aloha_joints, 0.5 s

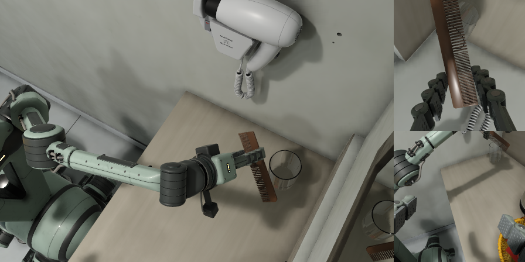R joints 97 47 -35 93 -55 89 14, 462 -117 288, 15 87 -47, 86 -35 -37, 116. L joints 130 -19 130 36 8 81 -71, 724 326 210, 25 70 -67, -77 -28 -58, 39. Torso joints 150. Camera 863 12 1050, -29 33 -90, 85 51 -8
[2.267, -0.335, 2.272, 0.636, 0.140, 1.416, -1.244, 0.33, 1.701, 0.819, -0.605, 1.631, -0.957, 1.559, 0.239, 1.00, 0.150]

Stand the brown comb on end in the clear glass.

[2.284, -0.348, 2.270, 0.692, 0.054, 1.246, -1.568, 0.25, 1.701, 0.819, -0.605, 1.631, -0.957, 1.559, 0.239, 1.00, 0.150]
